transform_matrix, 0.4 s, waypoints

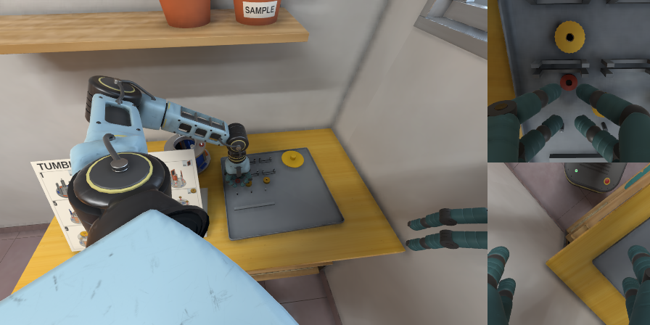R 402 -98 1161, 0 0 -100, -29 96 0, 112, tips 19 -66 131, 19 66 131, -19 66 131, -19 -66 131. L 361 396 855, 0 0 -100, 84 -54 0, 13, tips 18 15 131, 19 -15 131, -19 -14 131, -19 14 131. Base. Head 49 50. Camera 103 60 1467, 42 49 -77, 76 -65 0
right matrix: -0.956 -0.294 -0.001 0.402 -0.294 0.956 -0.002 -0.098 0.002 -0.002 -1.000 1.161; gripper: 0.112; thumb: 0.019 -0.066 0.131; index: 0.019 0.066 0.131; middle: -0.019 0.066 0.131; ring: -0.019 -0.066 0.131
left matrix: 0.540 0.842 -0.001 0.361 0.842 -0.540 -0.003 0.396 -0.003 0.000 -1.000 0.855; gripper: 0.013; thumb: 0.018 0.015 0.131; index: 0.019 -0.015 0.131; middle: -0.019 -0.014 0.131; ring: -0.019 0.014 0.131
base: 0.000 0.000 0.000
head: 0.863 0.871

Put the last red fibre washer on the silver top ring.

right matrix: -0.956 -0.294 -0.001 0.402 -0.294 0.956 -0.001 -0.098 0.001 -0.001 -1.000 1.161
left matrix: 0.540 0.842 0.001 0.360 0.842 -0.540 -0.003 0.396 -0.002 0.002 -1.000 0.840; gripper: 0.014; thumb: 0.018 0.014 0.131; index: 0.019 -0.014 0.131
head: 0.860 0.870
